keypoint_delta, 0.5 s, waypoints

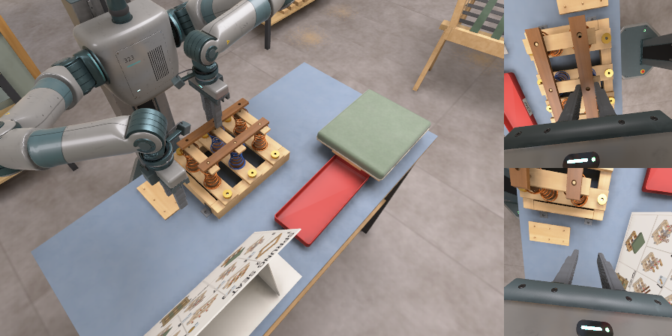R -215 709 411, 0 100 0, 70 0 -71, 44. L -136 719 697, 0 100 0, -70 0 71, 29. Base. Camera 1771, -2 82 58, 100 2 0

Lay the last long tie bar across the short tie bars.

R499500500502500500502500500 L500524500509500491491500509
